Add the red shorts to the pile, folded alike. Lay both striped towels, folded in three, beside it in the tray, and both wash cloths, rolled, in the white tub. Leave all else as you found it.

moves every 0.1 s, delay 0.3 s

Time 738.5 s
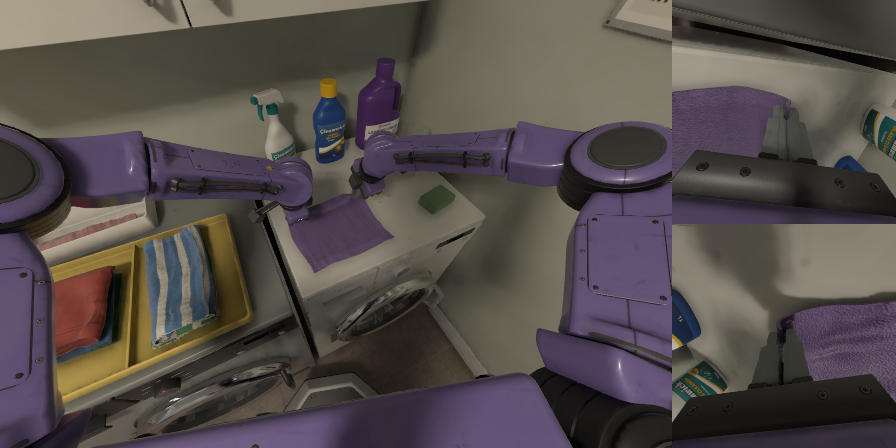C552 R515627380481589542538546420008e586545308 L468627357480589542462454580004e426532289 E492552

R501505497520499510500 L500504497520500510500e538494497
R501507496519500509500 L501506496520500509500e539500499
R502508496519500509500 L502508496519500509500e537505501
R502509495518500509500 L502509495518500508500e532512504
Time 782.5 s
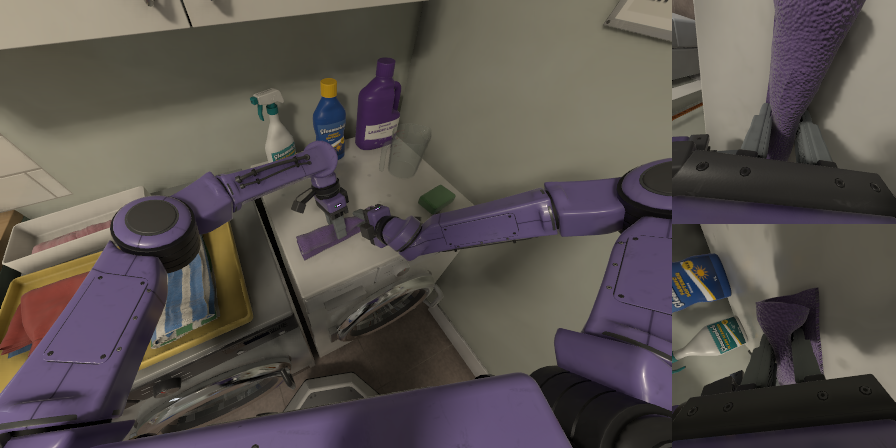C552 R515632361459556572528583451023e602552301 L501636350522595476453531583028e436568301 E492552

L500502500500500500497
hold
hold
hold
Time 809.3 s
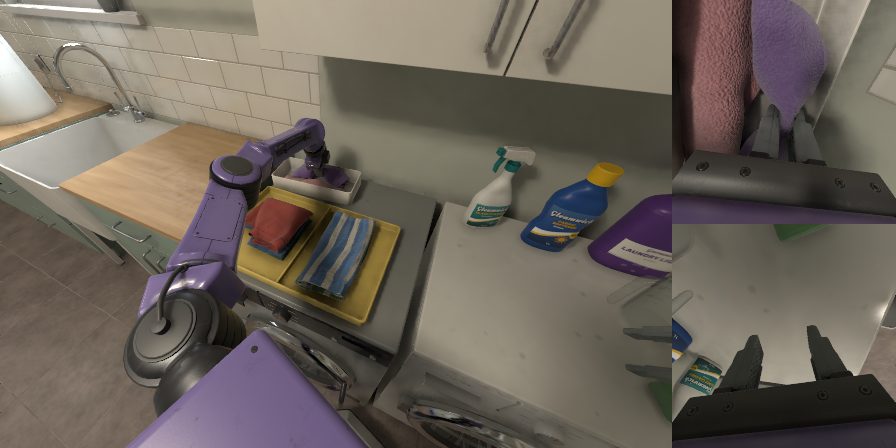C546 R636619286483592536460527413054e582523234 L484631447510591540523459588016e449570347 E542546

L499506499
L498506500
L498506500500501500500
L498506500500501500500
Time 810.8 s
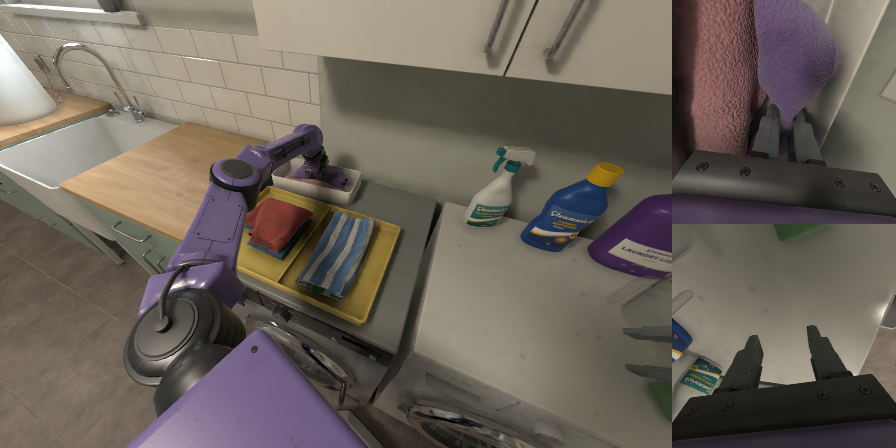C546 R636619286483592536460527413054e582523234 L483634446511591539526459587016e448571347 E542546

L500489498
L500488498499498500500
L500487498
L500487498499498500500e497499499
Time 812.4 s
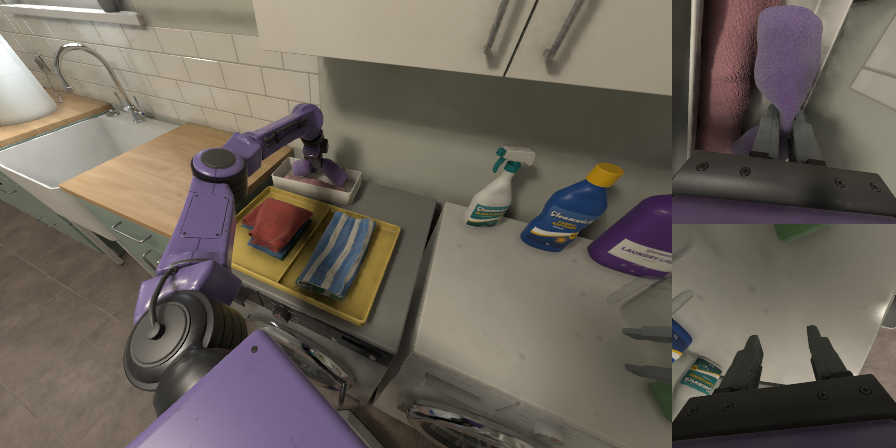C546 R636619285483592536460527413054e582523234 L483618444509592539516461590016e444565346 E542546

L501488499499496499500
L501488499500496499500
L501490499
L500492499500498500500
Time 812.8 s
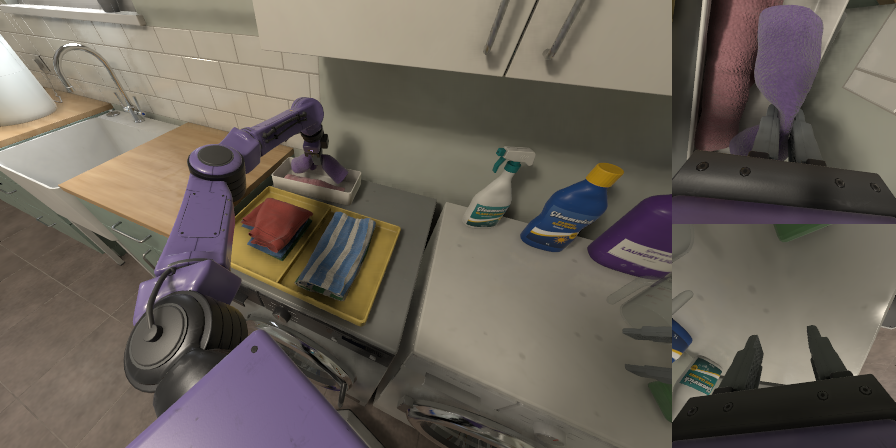C546 R636619285483592536460527413054e582523234 L483614443508592538512461591016e444563346 E542546

hold
L500497500500499500500
hold
hold
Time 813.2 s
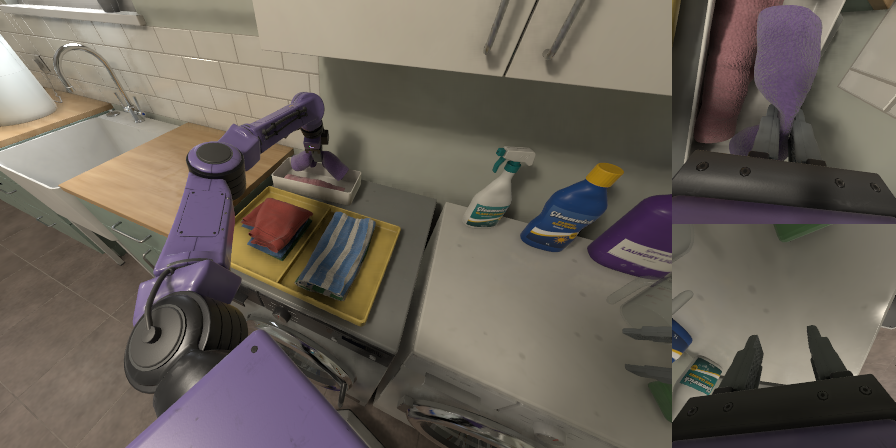C546 R636619286483592536460527413054e582523234 L483612443507592539510461592016e444562346 E542546

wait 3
L501501501
L501503502500501500500
L502505503501501500500
L502507504501502500500
L502508505501502500500
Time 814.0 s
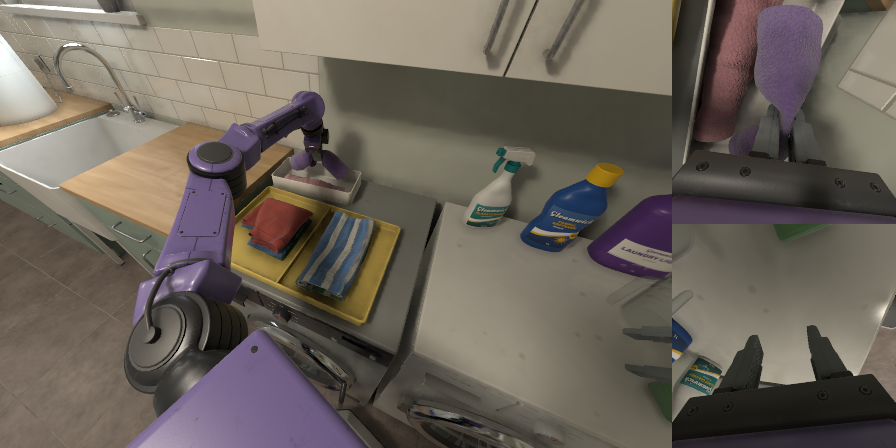C546 R636619286483592536460527413054e582523234 L483612444507592539510461591016e445562346 E542546

L501509504501502500500
L501509504
L501509503502501500500
L500509503
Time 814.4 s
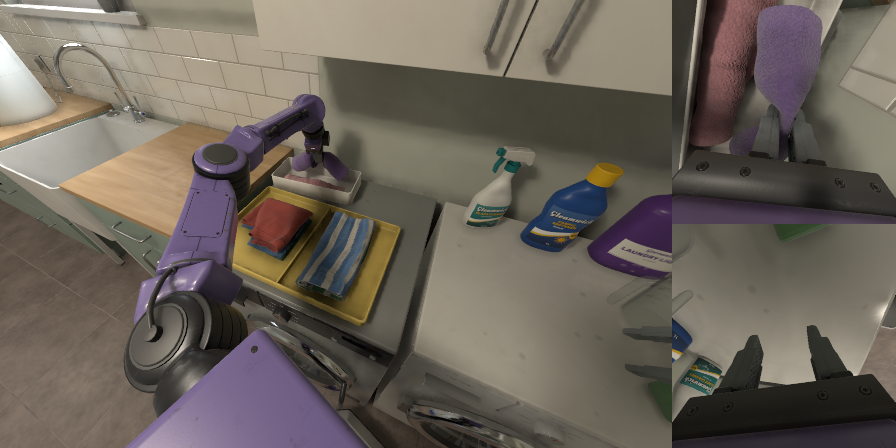C546 R636619285483592536460527413054e582523234 L484615445508592539512460591016e446563346 E542546

L500510503
L500510502501499500500
L501510502501499501500
L501509501
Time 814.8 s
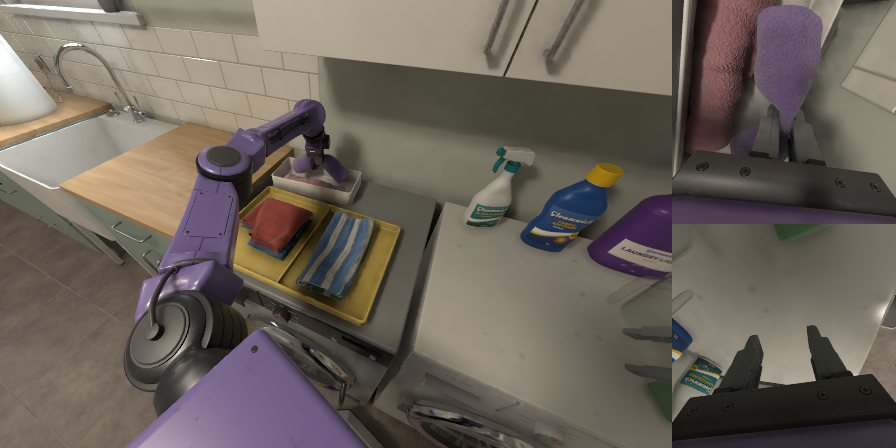C546 R636619286483592536460527413054e582523234 L484618446508591541513459590016e447564346 E542546

L500509500501500501500
L500509500
L499509500501501500500
L499508500
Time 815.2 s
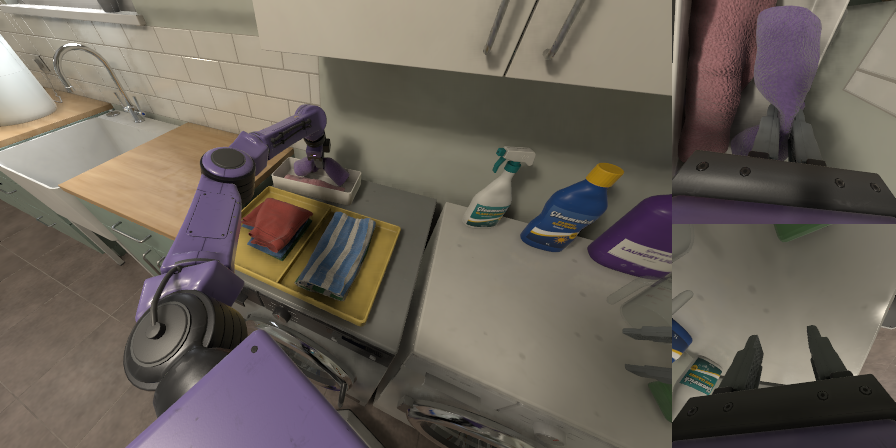C546 R636619285483592536460527413054e582523234 L484621446507591542512458590016e447565346 E542546

L499508500500502501500
L500508499
L500508499
L500507499
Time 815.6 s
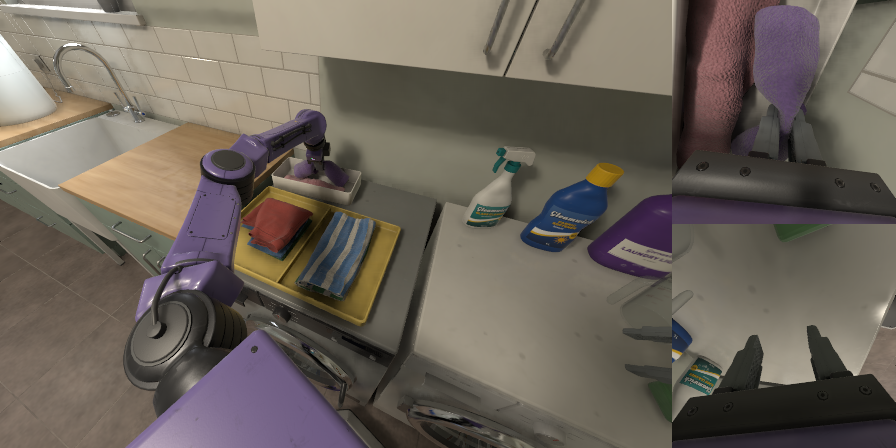C546 R636619285483592536460527413054e582523234 L484624446507590542513457589016e447566346 E542546

L499506500
hold
hold
hold
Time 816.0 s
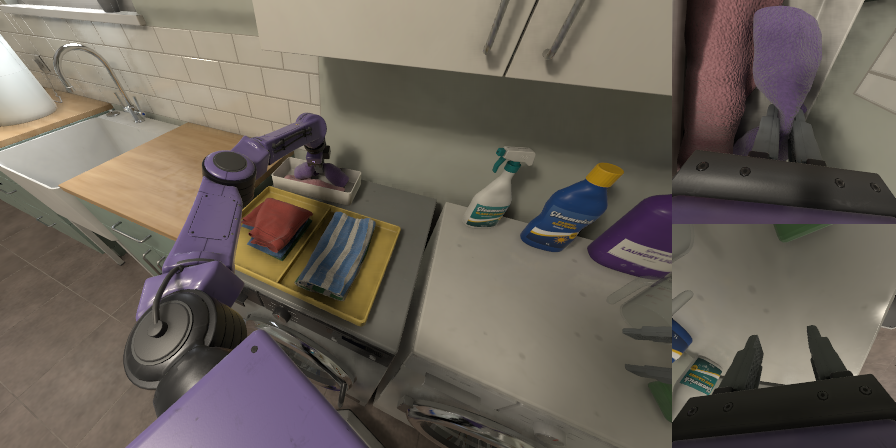C546 R636619285483592536460527413054e582523234 L484626446507591542515458589016e447567347 E542546

hold
L501496499501501501500
L501493500501501503500
L501488500501500504500
L502486500501499506500
L502486499501499506500
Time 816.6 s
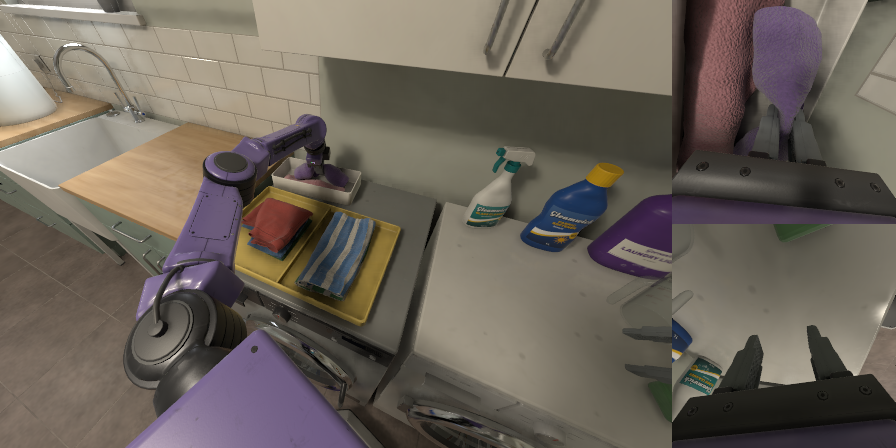C546 R636619285483592536460527413054e582523234 L484626446506590542516457589016e447567346 E542546

L501487500502500507500e505497501
L500490500501501506500
L500493500501502506500
L500496500501504505500
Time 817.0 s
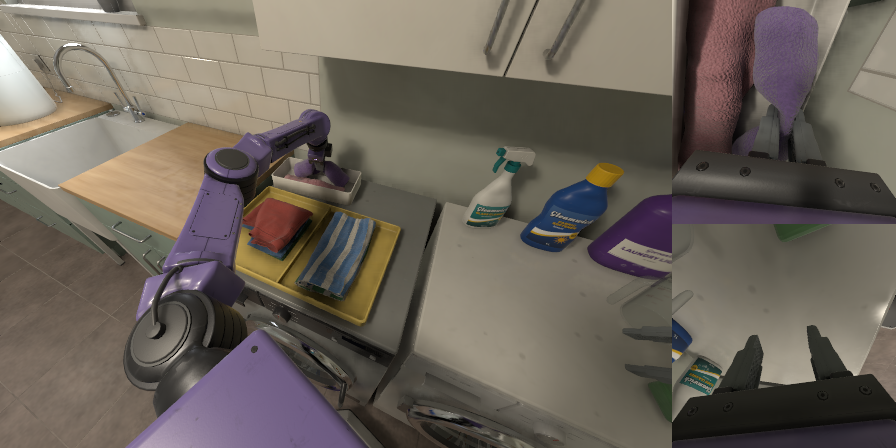C546 R636619285483592536460527413054e582523234 L484622446501590543517458589016e449565347 E542546

L500497500502507504500
L500498500501508503500
L500498500501507502500
L500499501
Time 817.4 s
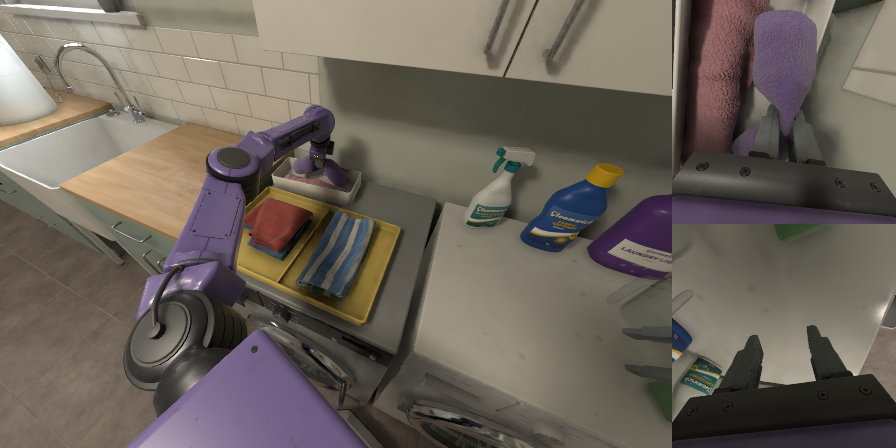C546 R636620285483592536460527413054e582523234 L484620446496590544524458587016e449565347 E542546

hold
L500500500500501500500
hold
hold
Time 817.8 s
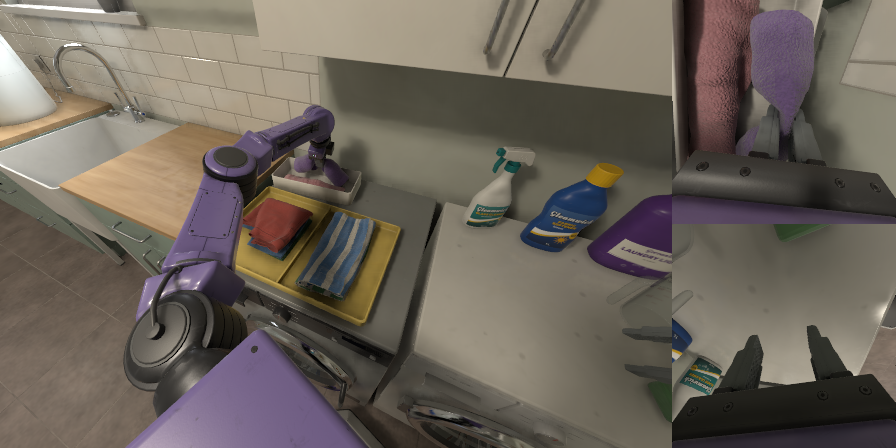C546 R636620285483592536460527413054e582523234 L484620447498589545530458585016e449565347 E542546

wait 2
L500501500
L500503500
L500506500
L500509499
L500510499
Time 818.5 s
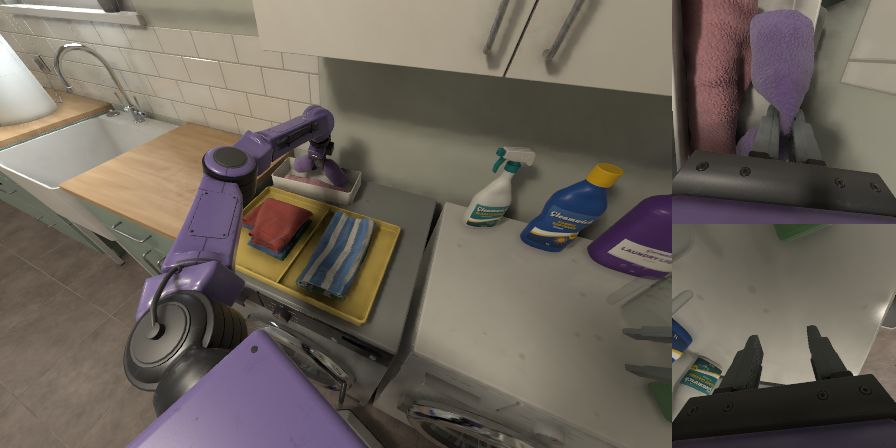C546 R636620285483592536460527413054e582523234 L484620447498589545530458585016e448565347 E542546

L500510499500499499500
L501509499
L501509499
L500509499499500499500
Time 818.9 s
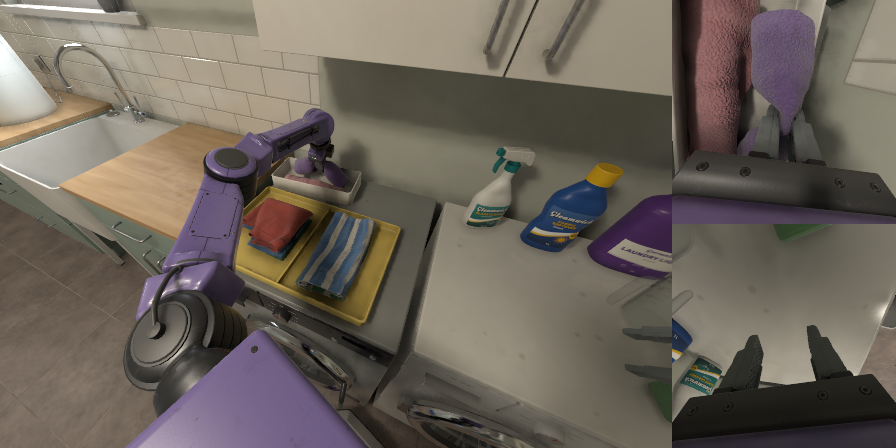C546 R636620285483592536460527413054e582523234 L484623446498589545530458585016e448566347 E542546

L500509500499501498500
L500509500
L500509500499500498500
L499508499499500498500
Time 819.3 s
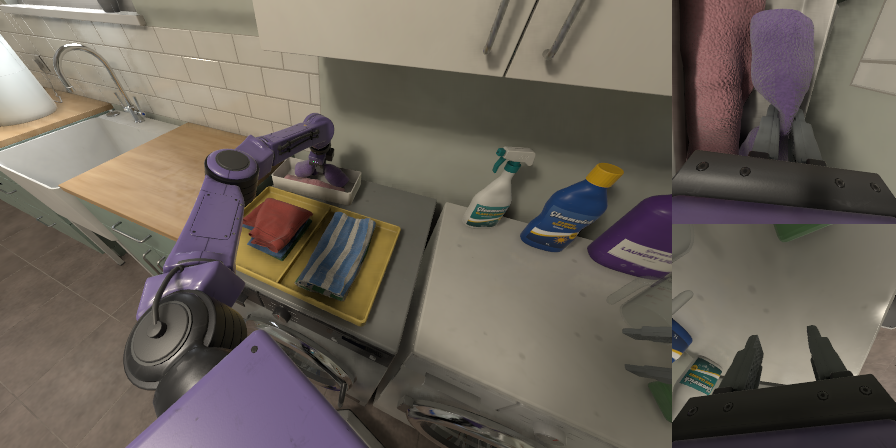C546 R636620286483592536460527413054e582523234 L484626446499589545529458586016e448567347 E542546

L499507500
L499506500500500498500
L499505500500500498500
hold
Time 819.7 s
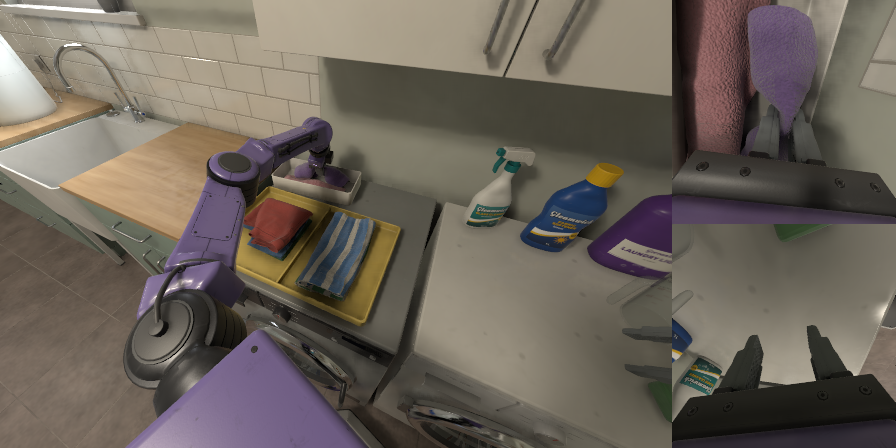C546 R636620285483592536460527413054e582523234 L484629446501590544528458586016e448568347 E542546

L500502499
hold
hold
L500500500
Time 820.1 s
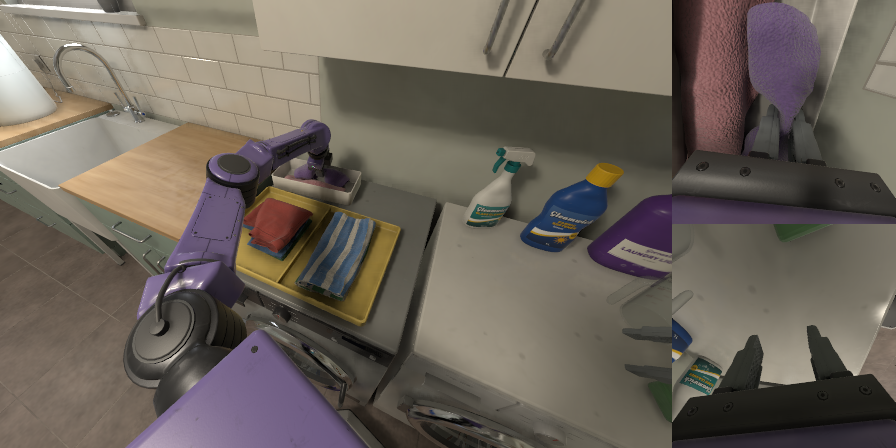C546 R636620285483592536460527413054e582523234 L484630446503590543527458586016e448568347 E542546

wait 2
L501501500500501500500
L502503499
L502505499500501499500
L503506499500501499500
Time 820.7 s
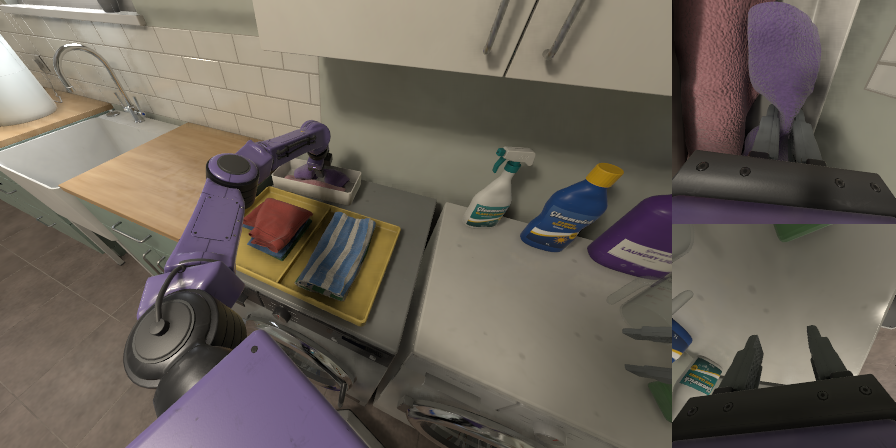C546 R636620285483592536460527413054e582523234 L484631446503590543528458586016e448569347 E542546

L503506499499501498500
L503506499499502498500
L503506499
L503506499
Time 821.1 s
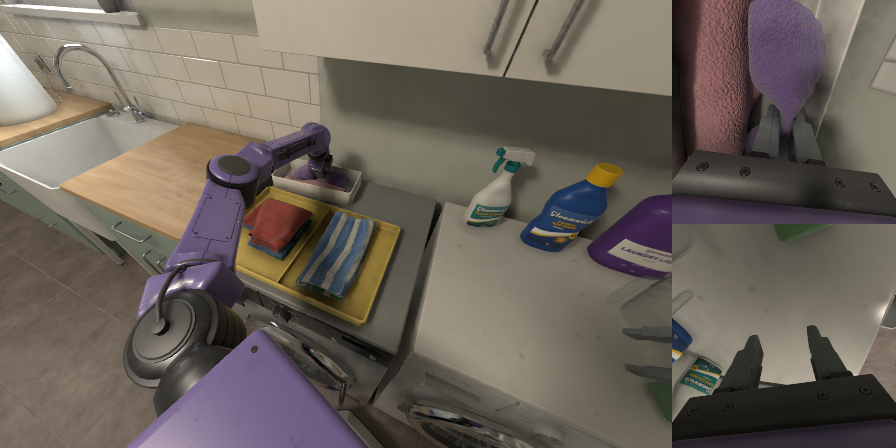C546 R636619285483592536460527413054e582523234 L485633446505590543528458586016e448569347 E542546

L503505499500501499500
L502504499
hold
hold
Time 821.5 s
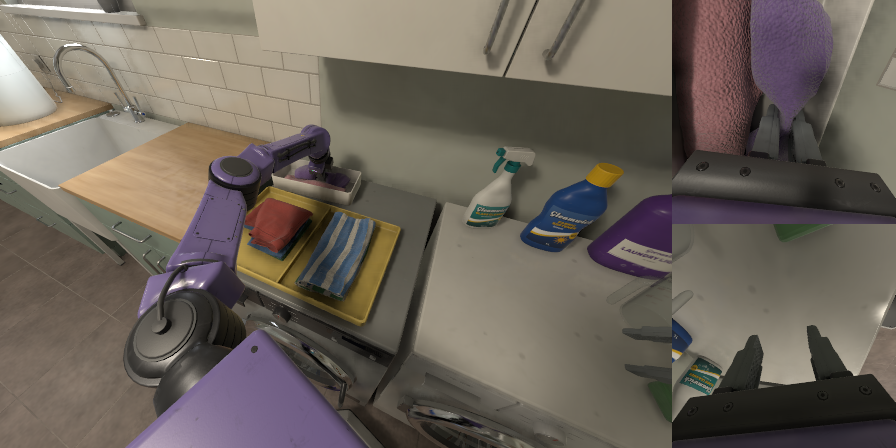C546 R636620286483592536460527413054e582523234 L486634446506590542529458586016e448570347 E542546

hold
L499499500
L497498501
L496498501500501499500
L496498501
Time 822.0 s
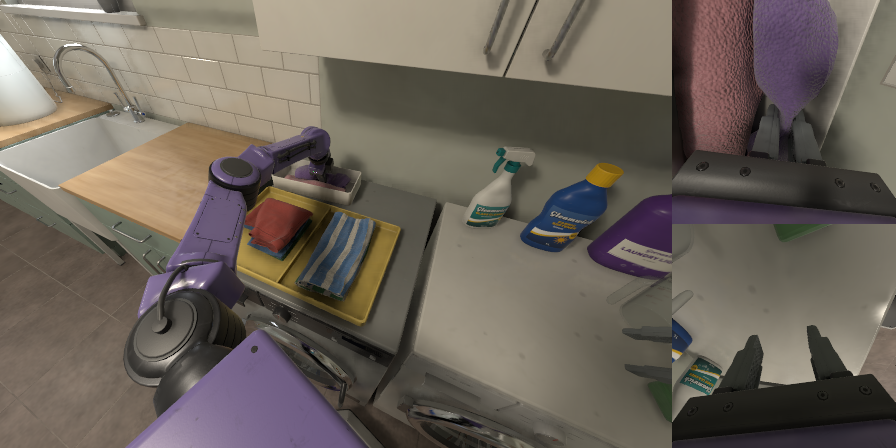C546 R636620286483592536460527413054e582523234 L486635445507590542529457586016e448570347 E542546

L497498500499501499500
L498499499499500499507
L498499498499500500500
L499500497499500500509
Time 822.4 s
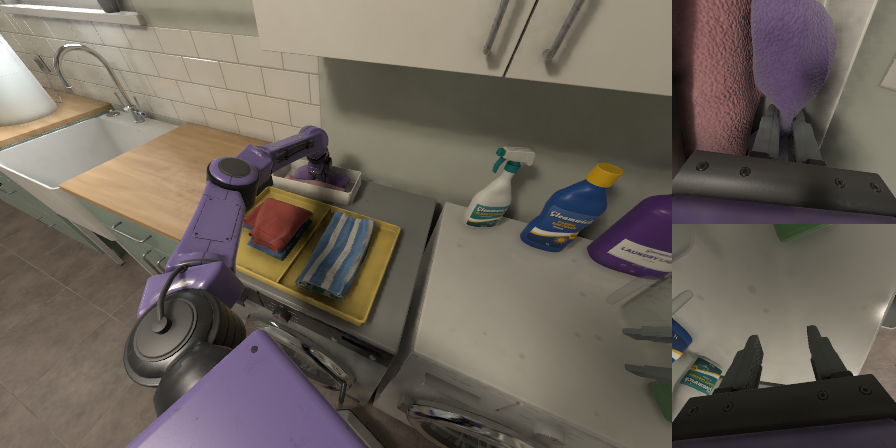C546 R636619286483592536460527413054e582523234 L485634446508590542529458586016e447570347 E542546

L499499496
L498499495498500500508
L498499495
L498498494498500501505
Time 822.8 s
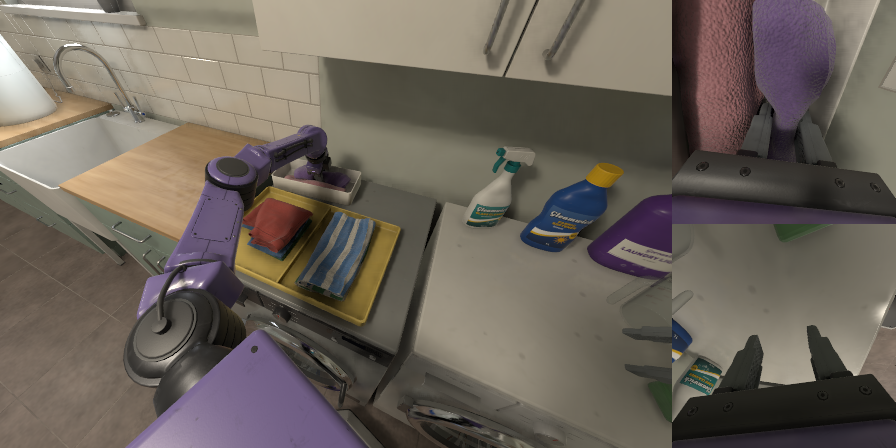C546 R636620285483592536460527413054e582523234 L484634445508591541529458586030e446570347 E542546

L499497495
L499495496499500501503
L499492497
L499489497499500500503
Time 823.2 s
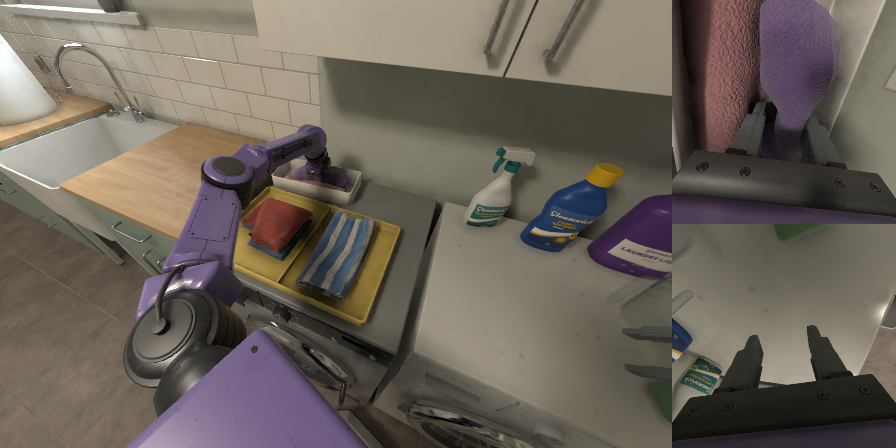C546 R636620285483592536460527413054e582523234 L484634443508592539529460587043e445569346 E542546

L499486497498500500500
L499483497
L499480497499500501500e497496500
L499478496499500502500
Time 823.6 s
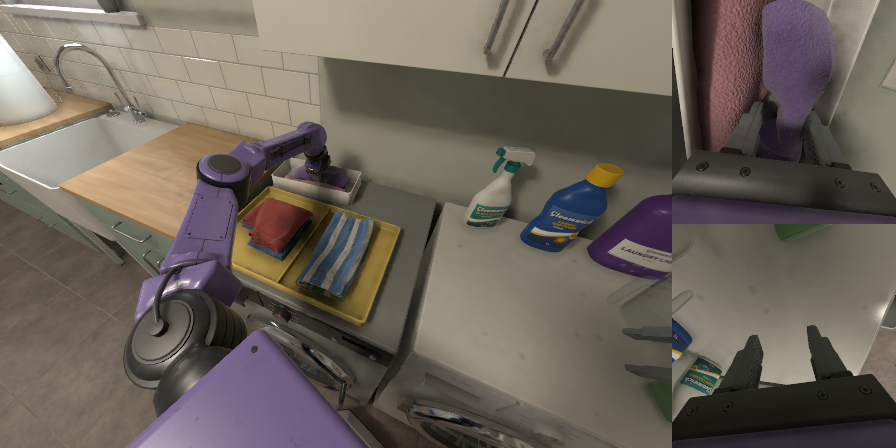C546 R636620286483592536460527413054e582523234 L484631442507592538530461587049e444568346 E542546

L499475494499500503500
L501472492499500503500
L502470490499500503500
L502469488499500504497
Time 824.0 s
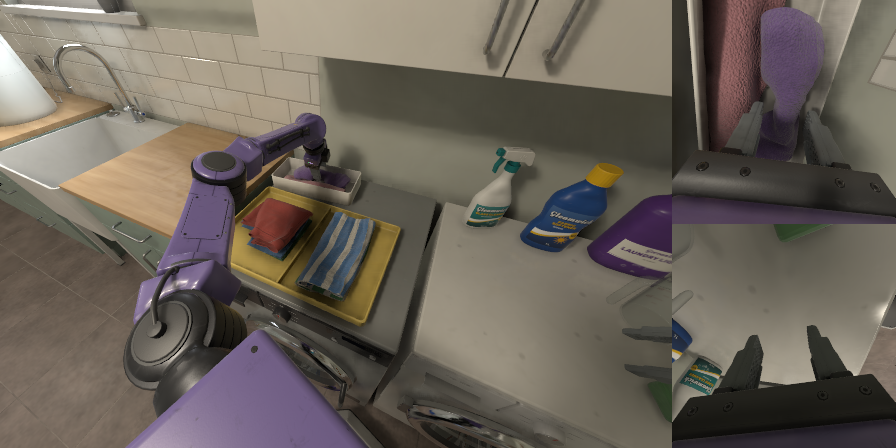C546 R636620285483592536460527413054e582523234 L483624441506593537530463588049e443566346 E542546

L502469487499499505500
L503469486500498507497
L506469485500497509500
L508470484500497510497
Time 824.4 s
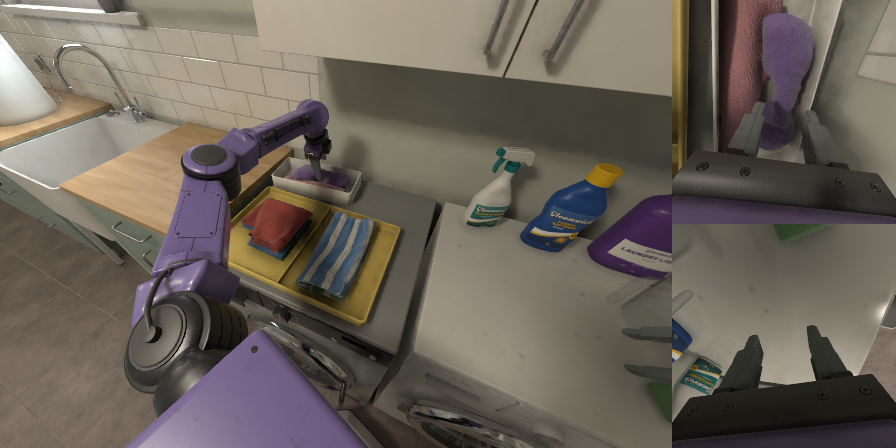C546 R636620286483592536460527413054e582523234 L484613437501593536532465588043e441562345 E542546

L508474485500497509500
L507479487501498507500
L504487491
L502493496500499502500
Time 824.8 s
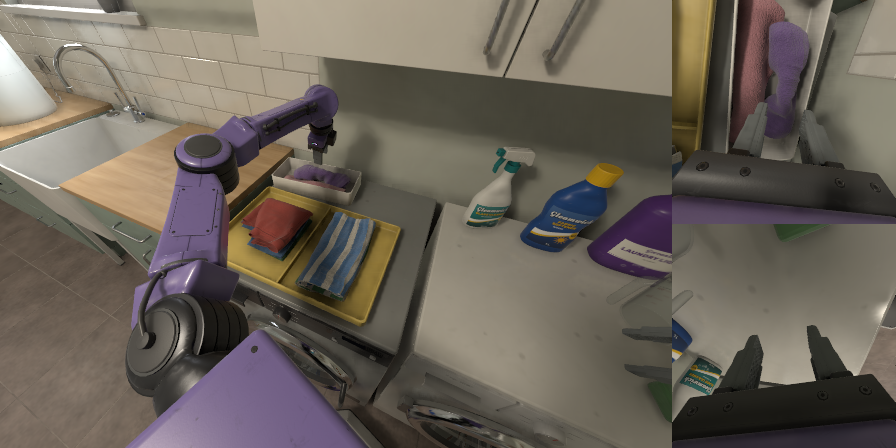C546 R636620286483592536460527413054e582523234 L486604433492593536532468589040e442556344 E542546

hold
hold
hold
hold
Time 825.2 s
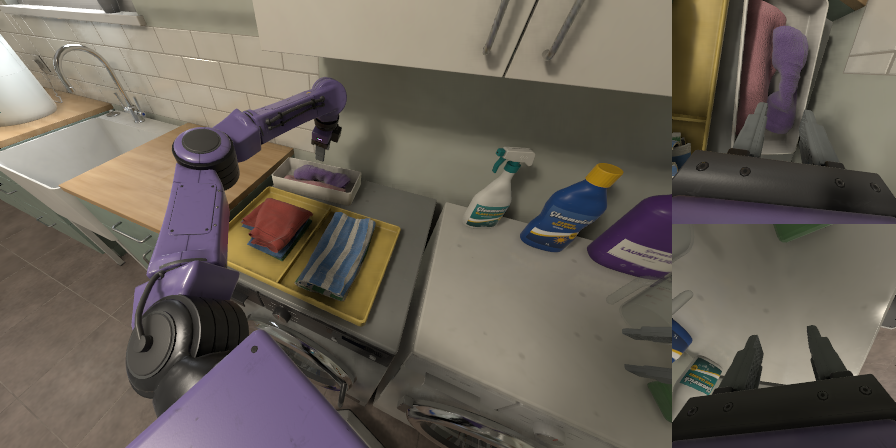C546 R636620286483592536460527413054e582523234 L487601430488592536532469590040e443555344 E542546

L494501503500501499500
L487502508500501498504e493506499
L479504514501501496500e489510500
L474506518501502494500
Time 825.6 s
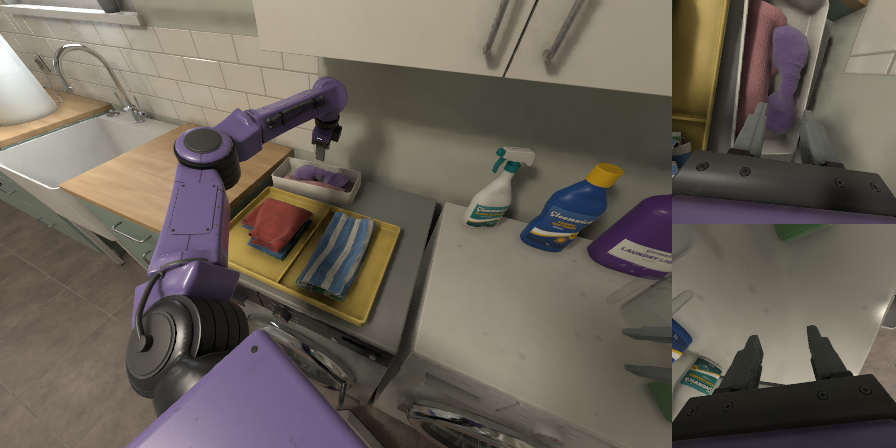C546 R636620286483592536460527413054e582523234 L487601431488592536532469590040e443555344 E542546

L471508520501502493500
L471509520501503493505
L473510519501502493500
L475510518501502493500
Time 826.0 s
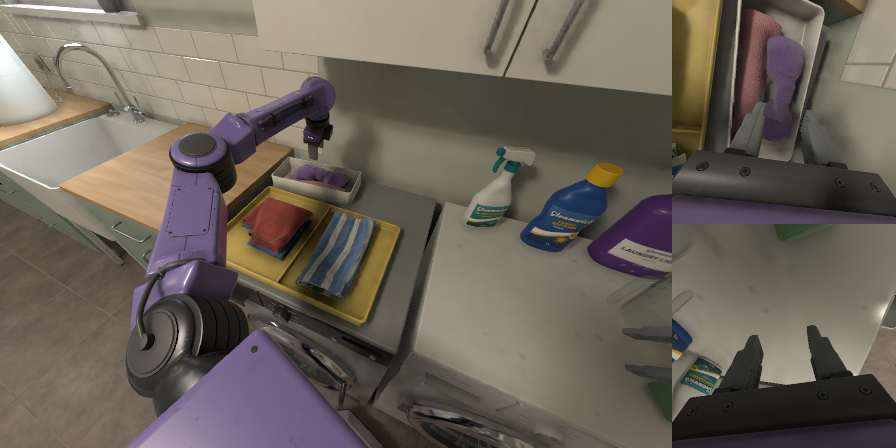C546 R636619285483592536460527413054e582523234 L479602436494593537532467589044e439558344 E542546

L477512516501502493500
L478513515501502493504
L480515513501502494500
L482516512502502495500
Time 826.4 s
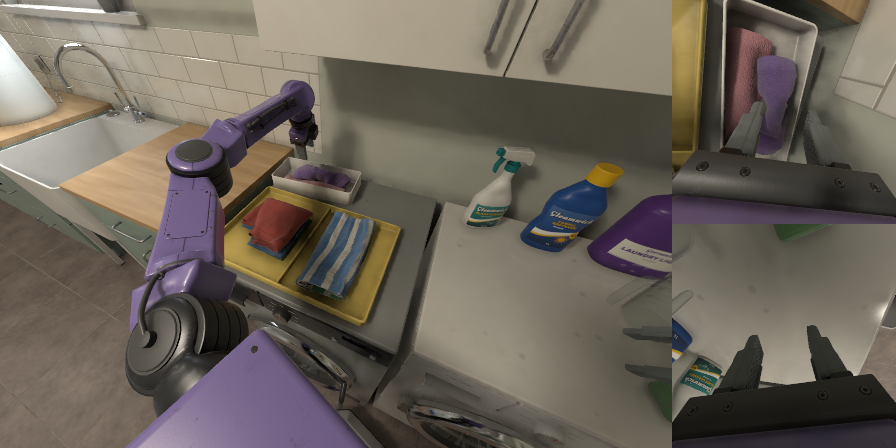C546 R636619286483592536460527413054e582523234 L471606442502593538531463588049e437560344 E542546

L484518511502502495500
L485519510502502495500
L488518508501502496500
L491514506501501496503
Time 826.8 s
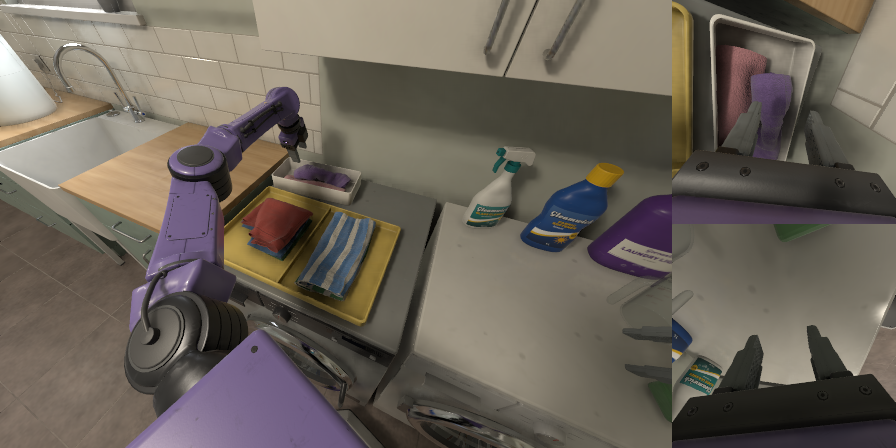C546 R636619285483592536460527413054e582523234 L465611446509592539531460586053e436563344 E542546

L495509504
hold
hold
hold
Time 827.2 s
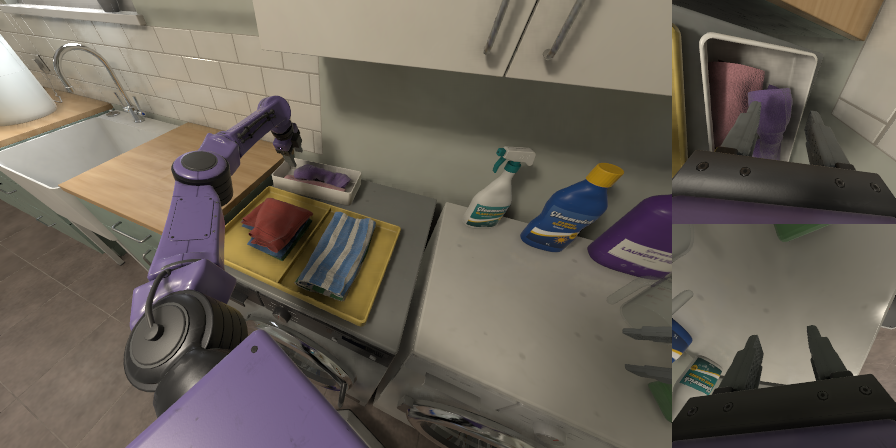C546 R636619285483592536460527413054e582523234 L461617448514591540530458585056e436566344 E542546

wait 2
L504502497499500502503
L508505495498499504510
L513509492497498506500
L516512491497497508504
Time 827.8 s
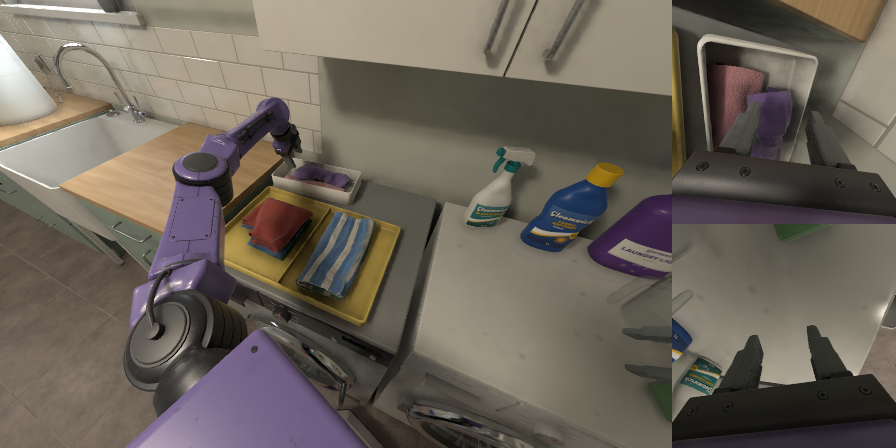C546 R636619285483592536460527413054e582523234 L461617448514591540530458585058e436566344 E542546

L514514492497497509500
L510514494497498508500
L506514496497498506500
L504513497498499504500
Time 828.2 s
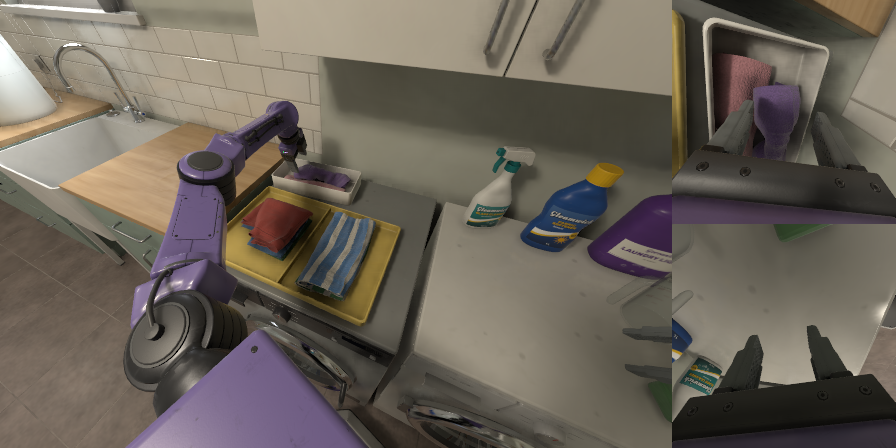C546 R636619286483592536460527413054e582523234 L466620446506593537531463588070e439566345 E542546

L503513498498499503500
L502513499499499503500
L502512500499499503500
L502512500499500503500
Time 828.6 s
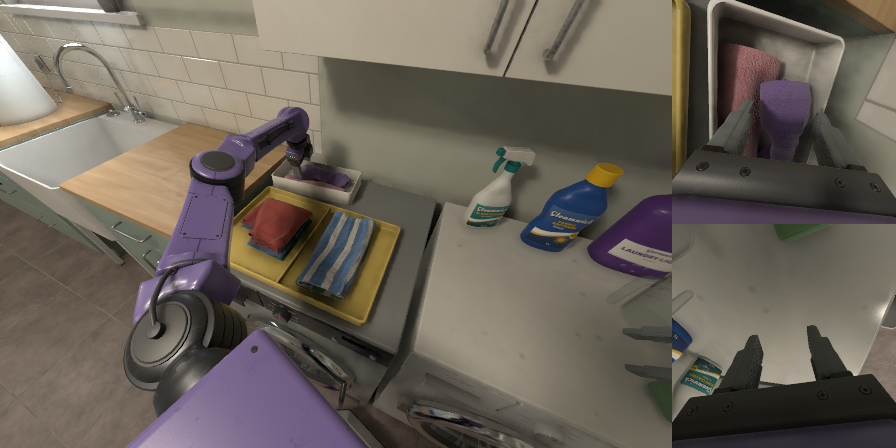C546 R636619285483592536460527413054e582523234 L467625445499594535532467589070e443567346 E542546

L501510500
L501508501499500502500
hold
hold
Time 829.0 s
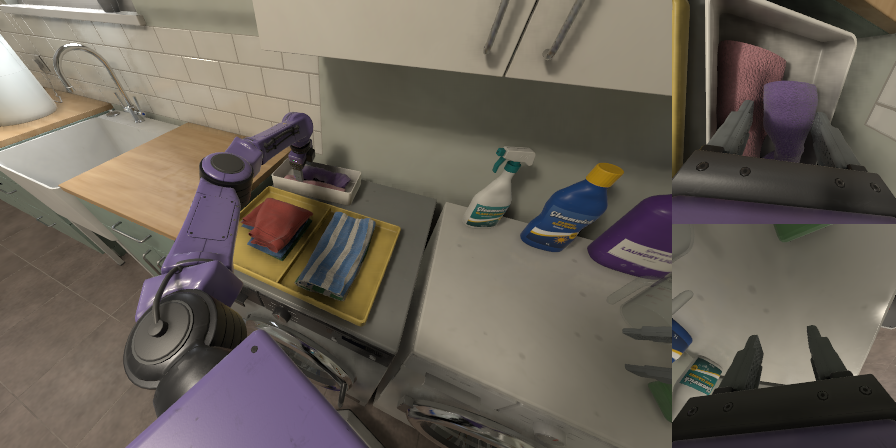C546 R636619285483592536460527413054e582523234 L468629445496594533532470590070e446568347 E542546

hold
hold
hold
L500499500499500500497
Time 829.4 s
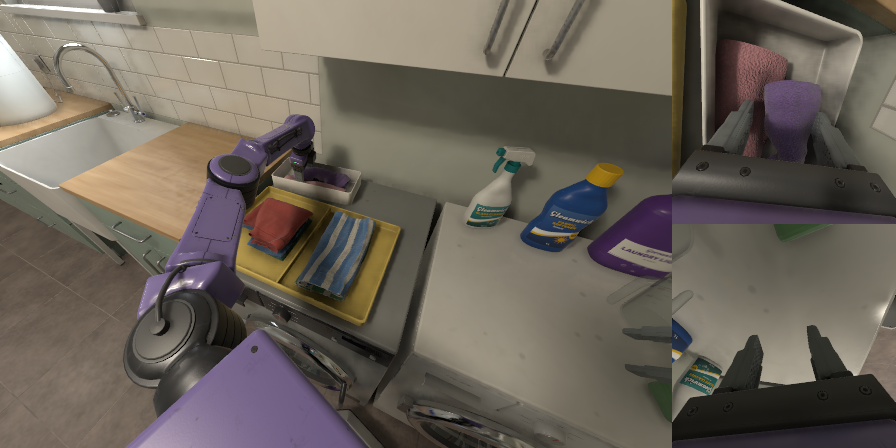C546 R636619286483592536460527413054e582523234 L468630445495594533532471590070e448569347 E542546

L500499501
L501499501
L501499502499500501497
L501500502
L501500502499500500497
L501501503500500500500
